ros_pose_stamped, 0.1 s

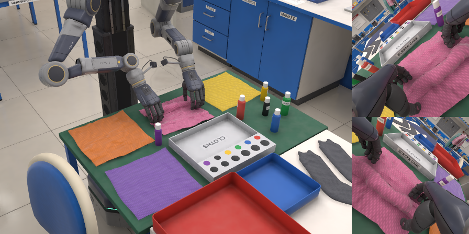R 322 -71 15, 1 5 -100, 100 9 2, 59, tips 15 13 124, 21 85 125, 5 88 125, -13 86 122, -28 88 109. L 335 106 15, 1 -5 -100, -98 18 -2, 61, tips 15 -10 124, 21 -85 125, 4 -86 125, -12 -86 122, -28 -88 109. Base. Camera 1476 -794 958, -66 48 -57, 58 81 0
right_pose: {position: {x: 0.3216, y: -0.0708, z: 0.0149}, orientation: {x: -0.672, y: -0.740, z: -0.023, w: 0.013}}
right_gripper: {position: 0.0588}
right_thumb: {thumb_x: 0.0151, thumb_y: 0.0128, thumb_z: 0.1239}
right_index: {index_x: 0.0209, index_y: 0.0855, index_z: 0.1252}
right_middle: {middle_x: 0.0047, middle_y: 0.0878, middle_z: 0.1248}
right_ring: {ring_x: -0.0130, ring_y: 0.0859, ring_z: 0.1217}
right_little: {little_x: -0.0281, little_y: 0.0883, little_z: 0.1092}
left_pose: {position: {x: 0.3346, y: 0.1063, z: 0.0152}, orientation: {x: 0.638, y: -0.769, z: 0.024, w: 0.012}}
left_gripper: {position: 0.0607}
left_thumb: {thumb_x: 0.0152, thumb_y: -0.0096, thumb_z: 0.1240}
left_index: {index_x: 0.0213, index_y: -0.0851, index_z: 0.1253}
left_middle: {middle_x: 0.0043, middle_y: -0.0855, middle_z: 0.1248}
left_ring: {ring_x: -0.0122, ring_y: -0.0862, ring_z: 0.1216}
left_little: {little_x: -0.0280, little_y: -0.0884, little_z: 0.1094}
base: {forward: 0.0000, left: 0.0000, turn_left: 0.000}

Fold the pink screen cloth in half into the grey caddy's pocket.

right_pose: {position: {x: 0.3186, y: -0.0711, z: 0.0125}, orientation: {x: -0.672, y: -0.740, z: -0.023, w: 0.012}}
right_gripper: {position: 0.0775}
right_thumb: {thumb_x: 0.0151, thumb_y: -0.0026, thumb_z: 0.1239}
right_index: {index_x: 0.0209, index_y: 0.0876, index_z: 0.1252}
right_middle: {middle_x: 0.0041, middle_y: 0.0918, middle_z: 0.1248}
right_ring: {ring_x: -0.0130, ring_y: 0.0891, ring_z: 0.1216}
right_little: {little_x: -0.0270, little_y: 0.0901, little_z: 0.1092}
left_pose: {position: {x: 0.3314, y: 0.1065, z: 0.0117}, orientation: {x: 0.638, y: -0.770, z: 0.023, w: 0.013}}
left_gripper: {position: 0.0784}
left_thumb: {thumb_x: 0.0151, thumb_y: 0.0040, thumb_z: 0.1240}
left_index: {index_x: 0.0213, index_y: -0.0885, index_z: 0.1253}
left_middle: {middle_x: 0.0033, middle_y: -0.0924, middle_z: 0.1258}
left_ring: {ring_x: -0.0122, ring_y: -0.0896, ring_z: 0.1216}
left_little: {little_x: -0.0274, little_y: -0.0902, little_z: 0.1085}
base: {forward: -0.0002, left: 0.0000, turn_left: 0.000}
